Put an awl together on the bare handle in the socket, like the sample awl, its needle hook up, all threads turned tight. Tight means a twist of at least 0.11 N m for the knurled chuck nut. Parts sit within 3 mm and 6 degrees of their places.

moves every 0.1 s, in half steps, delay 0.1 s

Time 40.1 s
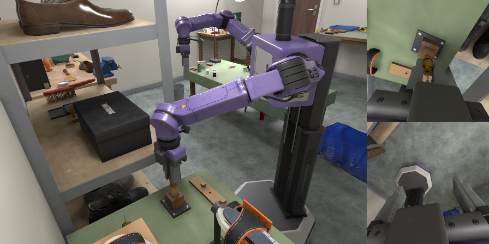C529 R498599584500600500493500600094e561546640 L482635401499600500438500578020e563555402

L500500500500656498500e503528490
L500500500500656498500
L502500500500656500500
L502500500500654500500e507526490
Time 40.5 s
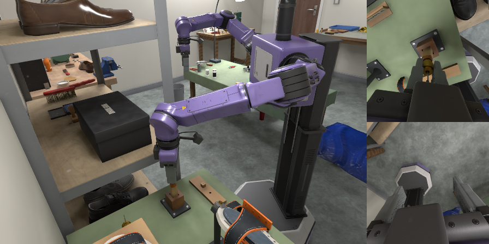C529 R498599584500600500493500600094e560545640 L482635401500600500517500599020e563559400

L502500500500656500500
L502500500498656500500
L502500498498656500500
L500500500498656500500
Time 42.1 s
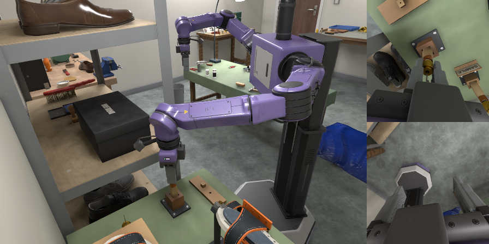C529 R498598584500600500493500600094e560545640 L482635401500600500490500401020e565570397

L500500500
hold
L500500500500500500510
hold
L500500500500492500500
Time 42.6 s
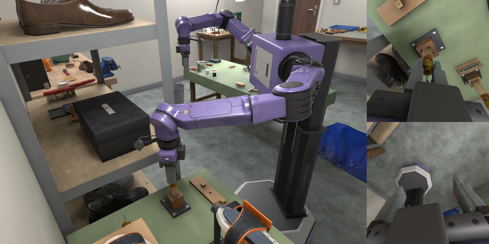C529 R498598584500600500493500600094e560545640 L482635401500600500487500401022e565570397

L500498500500454500500
L500498500500408500500
L500498500500372500500
L500500500500354500500e498490502
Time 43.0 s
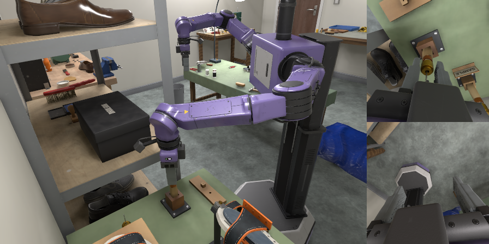C529 R498598584500600500493500600094e560545640 L482635401500600500515500401030e565568397

L500500500500346500500
L500500500500344500500
L500500500500344500500
L500498502500344500500e496484504
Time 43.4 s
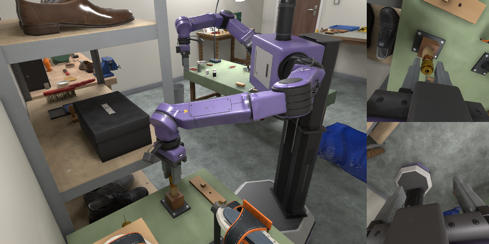C529 R498599584500600500493500600094e560545640 L482635401500600500582500443030e565566397

L500498502500344500500
L502500500500344498500
L500500500500344500500e496486504
L500500500500344500500
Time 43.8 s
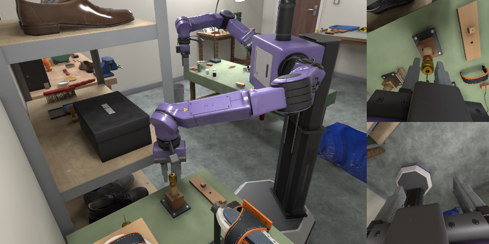C529 R498598584500600500493500600094e560546640 L482635401500600500597500523030e565563398

L500500500500344500500
L500498500500344500500
L502500500500344500500e492478508
L500498500500344500500
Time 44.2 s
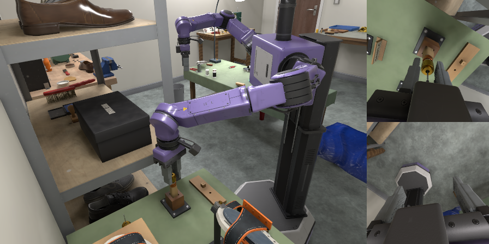C529 R498598584500600500493500600094e560545640 L482635401500600500548500588030e564560399

L500500500500344500500e494482508
L500500500500346500500
L500500500500344500500
L500500500500344500500e493476512
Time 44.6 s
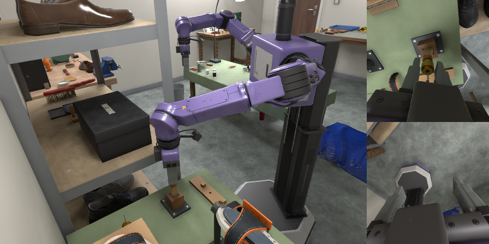C529 R498598584500600500493500600094e560545640 L482635401500600500467500594030e563557401

L500498500500344500500
L500498500500344500500
L502500500500344500500e493472516
L500500500500344502500
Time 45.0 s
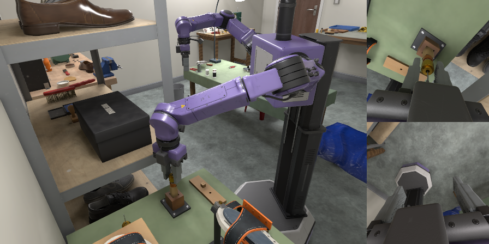C529 R498598584500600500493500600094e560545640 L482635401500600500408500539030e561552403

L500500500500344502500
L500498498500352500500e489472523
L500498498500392500500
L500498498500436500500
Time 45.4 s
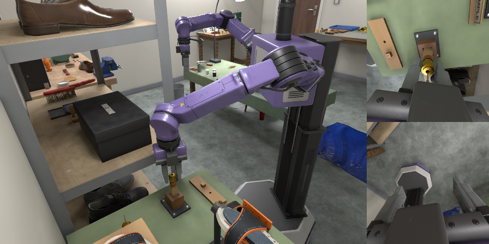C529 R498599584500600500493500600094e560545640 L482635401500600500409500459030e560548407

L500500500
L500500500500492500469
hold
hold
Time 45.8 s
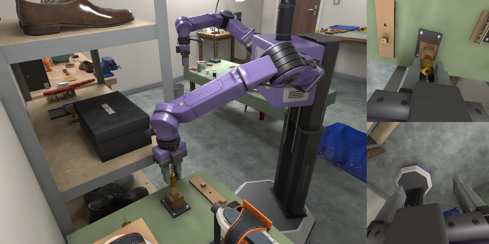C529 R498598584500600500493500600094e560545640 L482635401500600500418500443020e559548407

hold
L502500500500508500500
L502500500500546500500
L500500500500592500500e509520483
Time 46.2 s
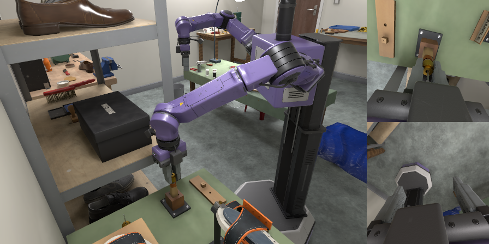C529 R498598584500600500493500600094e560545640 L482635401500600500417500444020e560548407

L500500500500630500500
L500500500500648500500
L502500500500652500500e513532477
L502500500500654500500
